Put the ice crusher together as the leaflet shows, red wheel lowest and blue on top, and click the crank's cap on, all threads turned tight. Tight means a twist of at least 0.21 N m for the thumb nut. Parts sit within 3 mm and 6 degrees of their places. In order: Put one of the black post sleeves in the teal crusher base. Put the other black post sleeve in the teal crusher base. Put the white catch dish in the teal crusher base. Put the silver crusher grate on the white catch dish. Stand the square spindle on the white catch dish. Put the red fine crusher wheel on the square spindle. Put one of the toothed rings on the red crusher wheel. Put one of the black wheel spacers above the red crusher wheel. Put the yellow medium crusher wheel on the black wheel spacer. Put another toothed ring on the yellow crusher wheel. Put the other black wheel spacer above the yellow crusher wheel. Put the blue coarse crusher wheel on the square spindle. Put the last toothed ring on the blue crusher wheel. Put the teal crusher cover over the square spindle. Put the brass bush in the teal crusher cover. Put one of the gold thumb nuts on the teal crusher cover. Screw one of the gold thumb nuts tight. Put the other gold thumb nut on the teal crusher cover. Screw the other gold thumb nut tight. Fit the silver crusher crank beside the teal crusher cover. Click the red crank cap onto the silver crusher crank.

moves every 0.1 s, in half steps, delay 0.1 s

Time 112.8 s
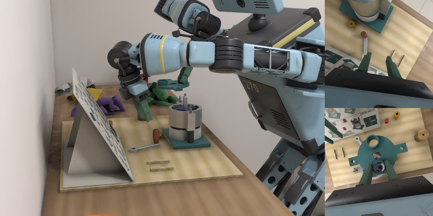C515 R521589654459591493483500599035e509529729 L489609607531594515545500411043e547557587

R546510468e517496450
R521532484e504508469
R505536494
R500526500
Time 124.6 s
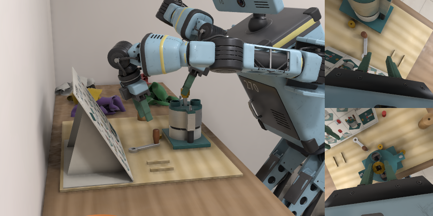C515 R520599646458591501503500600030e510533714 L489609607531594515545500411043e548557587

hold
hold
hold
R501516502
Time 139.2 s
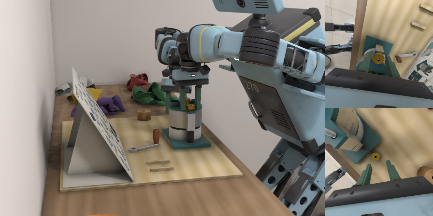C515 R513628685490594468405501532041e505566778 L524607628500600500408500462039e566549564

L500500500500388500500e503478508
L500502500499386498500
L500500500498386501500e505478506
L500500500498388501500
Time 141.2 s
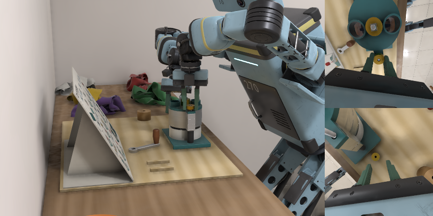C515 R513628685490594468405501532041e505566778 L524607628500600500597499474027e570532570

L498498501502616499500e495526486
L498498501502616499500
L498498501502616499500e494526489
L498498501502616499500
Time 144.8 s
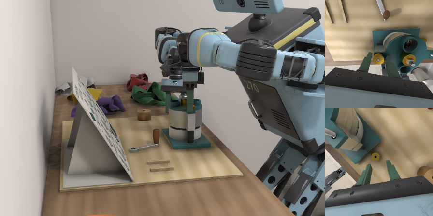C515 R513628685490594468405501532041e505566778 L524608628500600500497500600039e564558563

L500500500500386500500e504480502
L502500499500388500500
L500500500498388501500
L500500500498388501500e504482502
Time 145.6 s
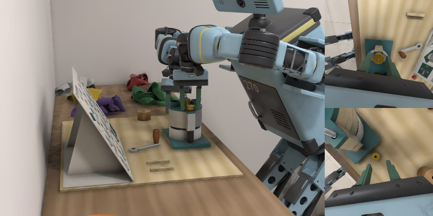C515 R513628685490594468405501532041e505566778 L524608628500600500401500485039e566550563

L500500500500388500500
L500500500500386500500e505480504
L500500500500388500500
L500500500500388500500e505478506
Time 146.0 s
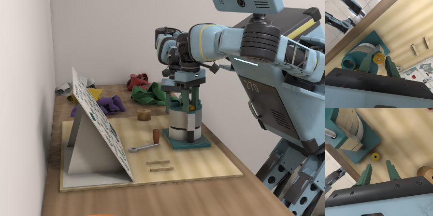C515 R513628685490594468405501532041e505566778 L524608628500600500446500416039e567546564

L500500500500386500500
L500500500500388500500e504476509
L500500500498388501500
L500500500498388501500
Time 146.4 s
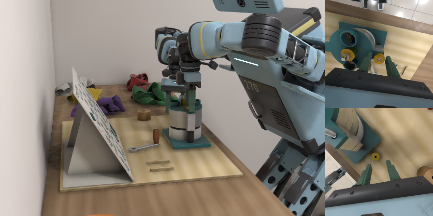C515 R513628685490594468405501532041e505566778 L524608628500600500527500404039e568541566

L502500499500388500500e506474511
L500500500500388500500
L500500500500388500500e507472512
L500500500500386500500
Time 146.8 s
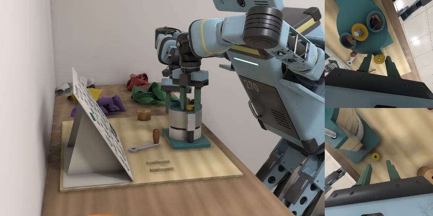C515 R513628685490594468405501532041e505565778 L524608628500600500590500456039e569536568

L500498500500412500477
L500500500500458500500
hold
hold
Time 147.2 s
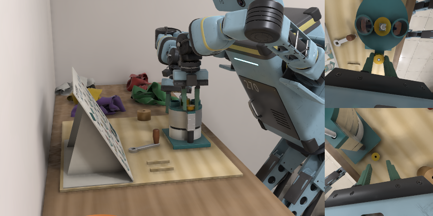C515 R513628685490594468405501532041e505566778 L524607628501600500600499506027e570532570

L500500500500526500500
L500500500500570500500e498512494
L498500501500602500500
L498500501500612500500
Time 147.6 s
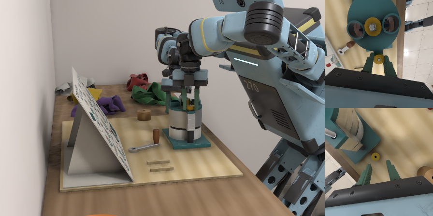C515 R513628685490594468405501532041e505566778 L524607628501600500596499472027e570533569

L498500501502614499500e493526488
L498500501502612499500
L498500501502612499500e496522491
L498500501502612499500
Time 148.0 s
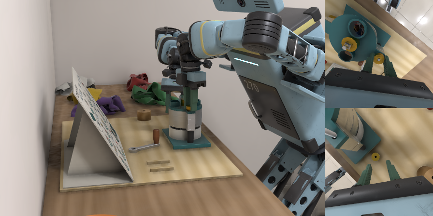C515 R513628685490594468405501532041e505566778 L524608628500600499542499409027e568539567

L498500501502614499500
L498500501502614499500e494522495
L498500501502612499500
L498500501502612499500e496518495
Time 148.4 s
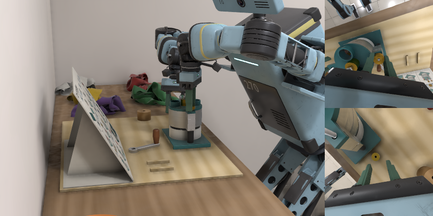C515 R513627685490594468405501532041e505566778 L524608628500600499460499408027e567544565

L498500501502612499500
L498500501500612497500
L498500501500612497500e495520496
L498500501500614497500
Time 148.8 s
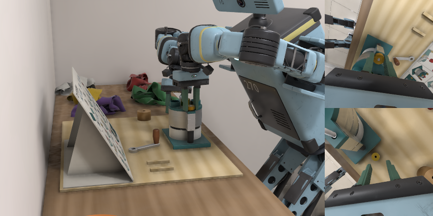C515 R513628685490594468405501532041e505566778 L524608628500600499405499469027e566549564

L498500501502612499500e496516498
L498500501500612497500
L498500501500612497500
L498500501500612497500e498514497
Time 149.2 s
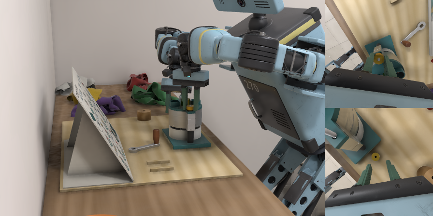C515 R513628685490594468405501532041e505566778 L524608628500600500414500551027e566552563

L498500501500612497500
L498500501500612497500
L498500501502614499500e497512500
L498500501502614499500
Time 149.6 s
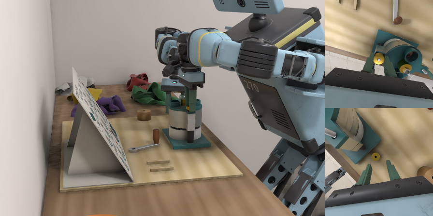C515 R513628685490594468405501532041e505566778 L524608628500600500481500598027e565556563

L498500501502612499500
L498500501502612499500e496514501
L498500501502588499500
L498500501502542499500
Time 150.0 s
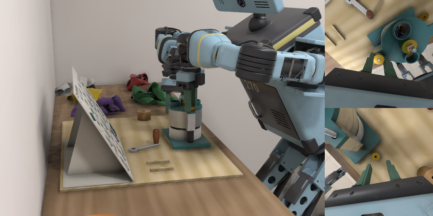C515 R513627685490594468405501532041e505566778 L524608628500600500559500581027e564559563

hold
hold
L498500501502500499512
hold
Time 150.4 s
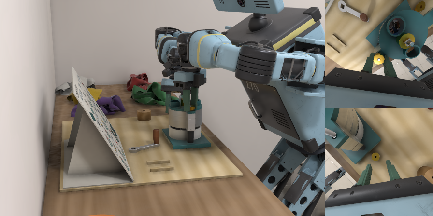C515 R513628685490594468405501532041e505566778 L524608628500600500567500574027e564560562

hold
hold
L500500500500492500500
L500500500500452500500
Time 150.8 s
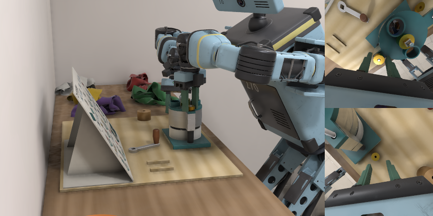C515 R513628685490594468405501532041e505566778 L524608628500600500567500575039e564560563

L500500500500410500500e503490500
L500500500498392501500
L500498500498388501500e502480503
L500500500500388500500
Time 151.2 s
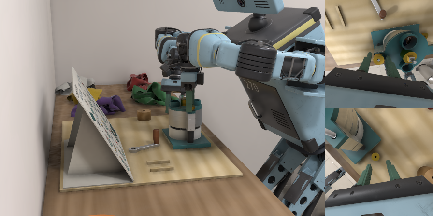C515 R513628685490594468405501532041e505566778 L524608628500600500508500600039e564558563

L500500500500388500500
L502500499500388500500e504482502
L500500500500386500500
L500500500500388500500
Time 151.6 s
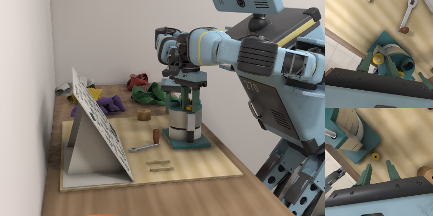C515 R513628685490594468405501532041e505566778 L524608628500600500430500572039e565555563

L500500500500388500500e502484503
L500500500498388501500
L500500500498388501500e504478505
L500500500500388500500
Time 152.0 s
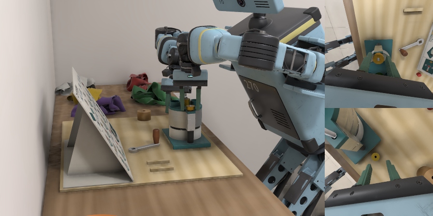C515 R513628685490594468405501532041e505565778 L524608628500600500400500496039e566551563

L500498500500386500500e505478504
L500500500500388500500
L500500500500388500500e503478508
L500500500500388500500
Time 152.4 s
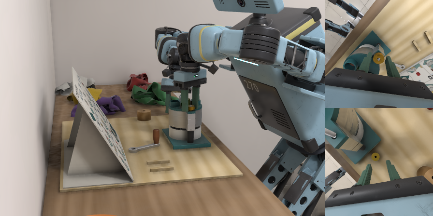C515 R513628685490594468405501532041e505565778 L524608628500600500437500423039e567547564

L500500500500386500500
L500500500500388500500e504476509
L500500500500388500500
L500498500498388501500
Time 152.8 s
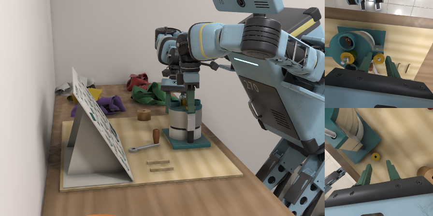C515 R513628685490594468405501532041e505566778 L524608628500600500516500401039e568542566

L500500500498388501500e504474512
L500502500500388500500
L500500500500388500500e507474510
L502500499500388500500
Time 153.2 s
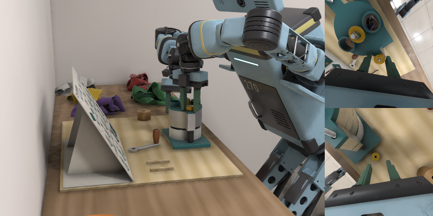C515 R513628685490594468405501532041e505566778 L524608628501600500585499447039e569537568

L500498500498396501477e507472512
L500500500498434501500
L500500500
hold
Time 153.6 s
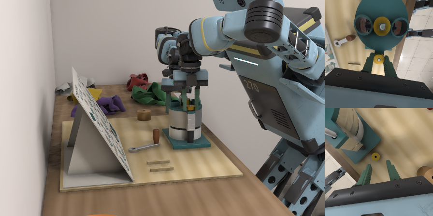C515 R513628685490594468405501532041e505565778 L524608628500600499600500505027e570532570

L498500501500508500500
L498500501502548499500
L498500501502590499500e496522488
L498500501502610499500
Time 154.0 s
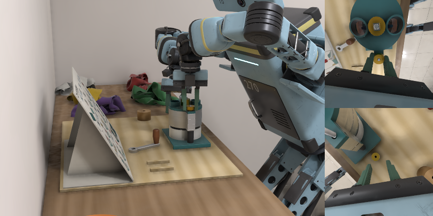C515 R513628685490594468405501532041e505566778 L524608628500600499598500481027e570533569

L498500501502612499500
L498500501502614499500e494526489
L498500501502614499500
L498500501502614499500e494524492
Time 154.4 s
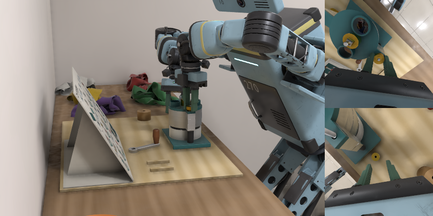C515 R513628685490594468405501532041e505566778 L524608628500600499552500415027e568539567

L498500501500614497500
L498500501500616497500e494524492
L498500501502614499500
L498500501502614499500e497522492
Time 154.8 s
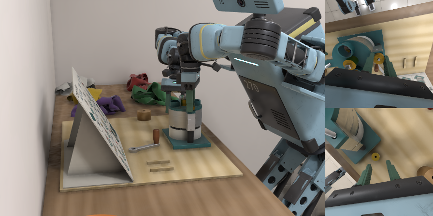C515 R513628685490594468405501532041e505566778 L524608628500600499470499404027e567544565

L498500501502614499500
L498500501500614497500e496516495
L498500501500614497500
L498500501502614499500
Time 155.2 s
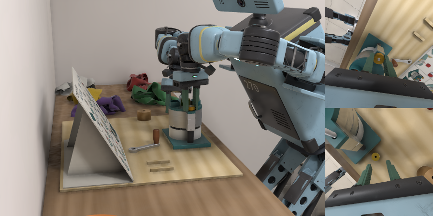C515 R513627685490594468405501532041e505566778 L524608628500600499409500459027e566548564

L498500501502614499500e496522495
L498500501500612497500
L498500501500612497500e496516498
L497500500500614497500
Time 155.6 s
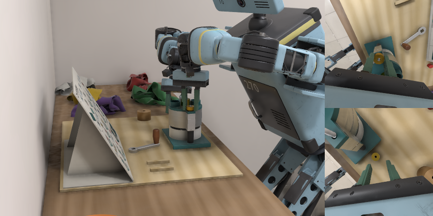C515 R513628685490594468405501532041e505566778 L524608628500600500409500541027e566553563

L497500500500614497500e498514497
L497500500502614499500
L497500500500612500500
L498500501500612500500e497512500
